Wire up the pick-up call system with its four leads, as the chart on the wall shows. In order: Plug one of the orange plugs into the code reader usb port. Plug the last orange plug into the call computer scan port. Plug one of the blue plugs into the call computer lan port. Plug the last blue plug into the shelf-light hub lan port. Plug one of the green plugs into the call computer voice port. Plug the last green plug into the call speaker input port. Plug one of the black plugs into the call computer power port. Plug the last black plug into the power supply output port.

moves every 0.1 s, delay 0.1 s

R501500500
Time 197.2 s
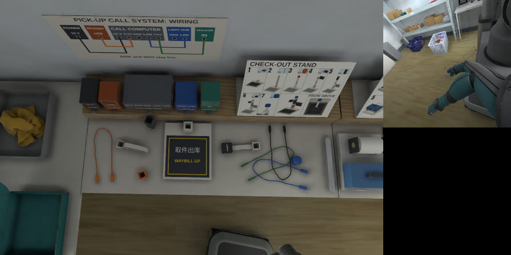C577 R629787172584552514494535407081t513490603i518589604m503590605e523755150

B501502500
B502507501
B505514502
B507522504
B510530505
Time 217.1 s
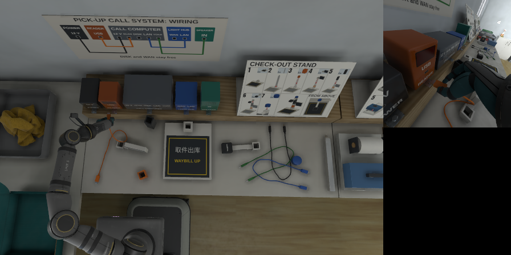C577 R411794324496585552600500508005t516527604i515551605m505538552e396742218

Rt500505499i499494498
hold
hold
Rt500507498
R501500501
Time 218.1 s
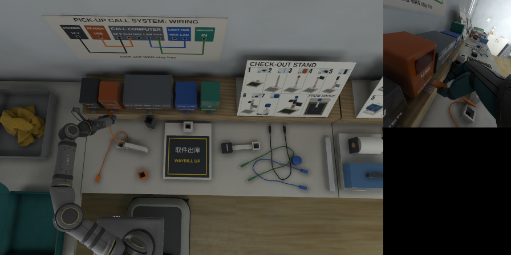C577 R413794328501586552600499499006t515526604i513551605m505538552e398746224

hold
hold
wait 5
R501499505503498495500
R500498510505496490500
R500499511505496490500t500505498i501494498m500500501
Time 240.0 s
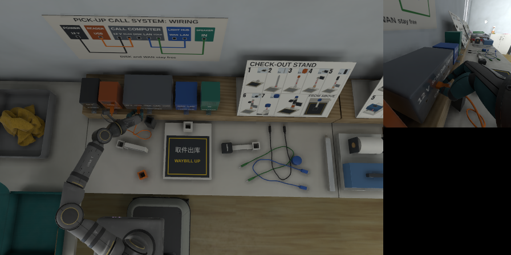C577 R443794334506569572600494498003t511529603i513552606m506538552e397749225

R497502512
R498502511
R500502508
R501502505
R502501502
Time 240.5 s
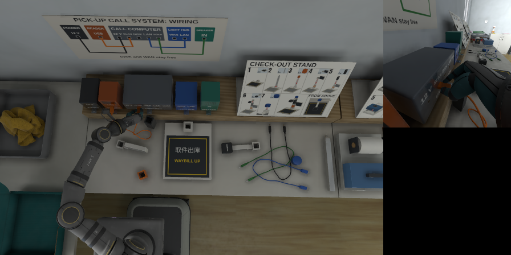C577 R443794335506569572600494498003t509530602i513552606m506538552e398750226

R503501500
R503501500
hold
hold
hold
R503500499
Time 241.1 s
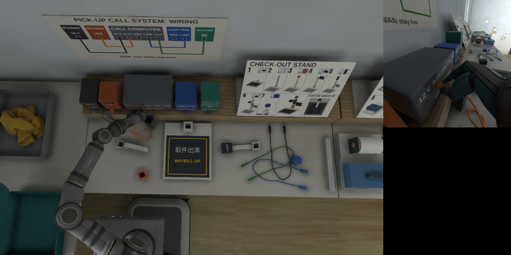C577 R443794335505569572600494499003t511529603i513552606m506538552e397749225

R502500498t506534480i509460474
R502500497
hold
R502500498
hold
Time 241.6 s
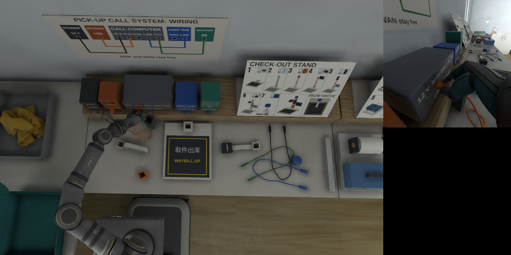C577 R444794334505569572600494499003t511529603i513552606m506538552e397748224

hold
R502500499t503519492i504477490
R502500500t500499500i500499500
R502499500i500501500
R501497498t500500499i500502500
R501489492t500500499i500502500
R500480483t500499500i500503500
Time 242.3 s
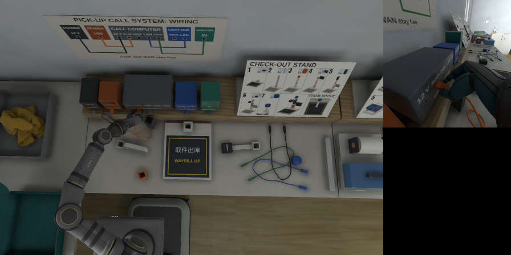C577 R444794334505569572600494499007t511526603i513554606m506538552e397748224

R500471469t501492501i500507500m500499504
R500467459t502493501i500506499m500499505
R501473462m500500505
R502482472t501498501m500500505
R502492485m500500504
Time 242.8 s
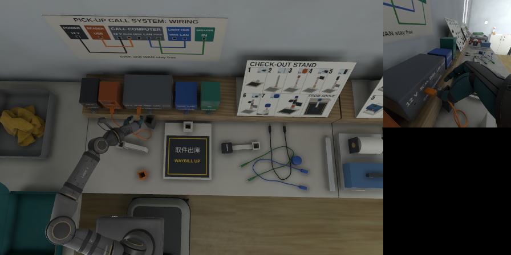C577 R443783323505569573600494499017t512520604i513560605m506537557e394739213

Rm500499504
Ri500499500
hold
hold
B500498500
B500492500
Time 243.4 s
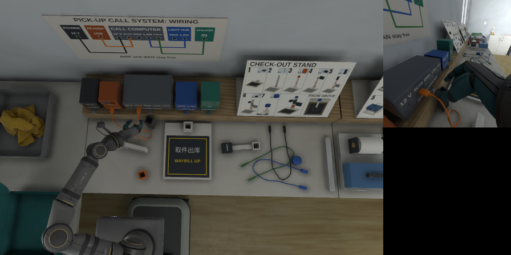C577 R444781319505569572600494499017t512519605i513560605m506536562e394738209

B501482500
B501472500
B502462500
B502454500
B503446500
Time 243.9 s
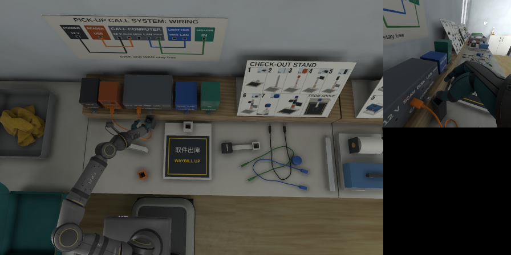C577 R454781319505569572600494499017t512519605i513560605m506536562e404738210

B503440500
B503434500
B503430500
B503428500
B503426500
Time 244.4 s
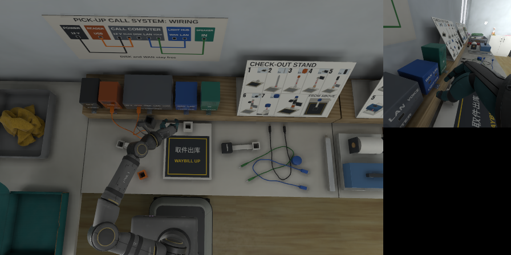C577 R486781320505569572600494499017t512519605i513560605m506536562e436738211

B503426500
B503428500
B503431500
B503435500
B503440500
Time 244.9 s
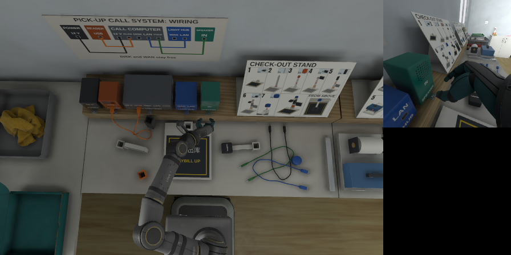C577 R523781321505569572600494499017t512519605i513560605m506536562e472738211

B502447500
B502455500
B502464500
B501473500
B500483500
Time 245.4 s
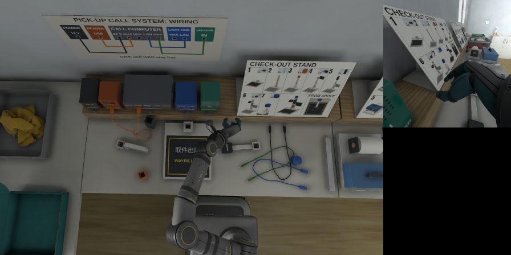C577 R549781321505569572600494499017t512519605i513560605m506536562e498738212

B500492500
hold
hold
hold
hold
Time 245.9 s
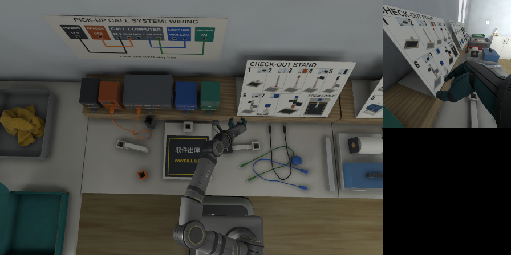C577 R553781321505569572600494499017t512519605i513560605m506536562e503738212

R512503493499507500500
R522507486498515501500
R532510480498521501500
R535511478498524502500
R536511477497524502500
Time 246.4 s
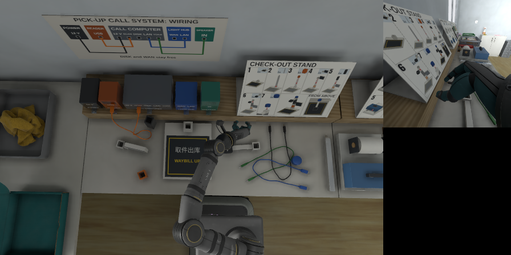C577 R560784317515570570599495484017t512519605i513560605m506536562e502740213

R535511477497525502500
R535511477497524502500
R535511478498524502500
R536510478498524502500
R536510478498525502500
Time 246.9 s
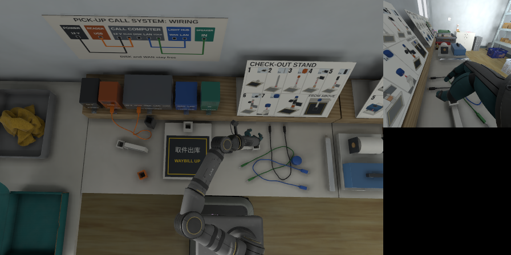C577 R574788307535573559588497452017t512519605i513560605m506536562e503744219

R536511478497525502500
R536511478498524502500
R536511478498524503500
R536511478499524503500
R536511478499524503500
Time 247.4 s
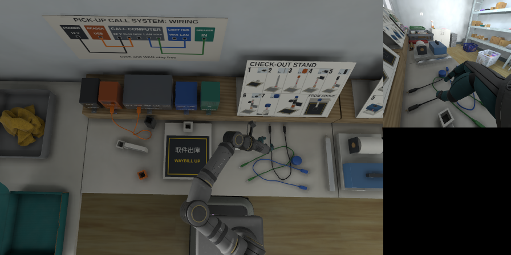C577 R589793298550576542567497425017t512519605i513560605m506536562e507748228

R536511479499524503500
R536511479499524503500
R537511478499524503500
R537511478499524503500
R537510478499524503500
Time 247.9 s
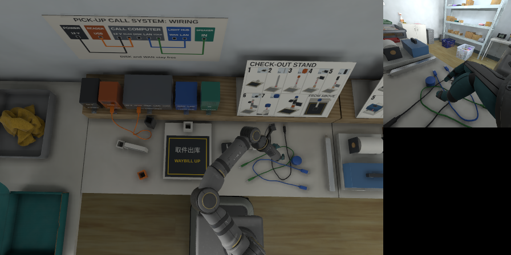C577 R604797288558578522538498408017t512519605i513560605m506536562e516751239

R537510478500524503500
R537511478500524503500
R537511478501524503500
R537511478501524503500
R537512479501524503500
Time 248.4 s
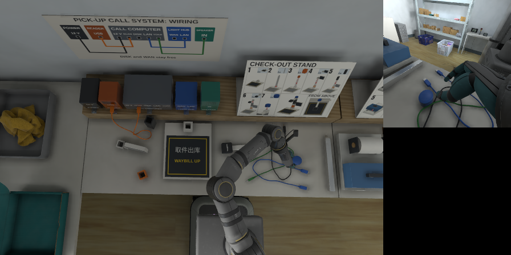C577 R619802279559581502505499400017t512519605i513560605m506536562e531754249

R536515480501524503500
R531520483501523503500
R523523488501520502500
R514519493500514501500
hold
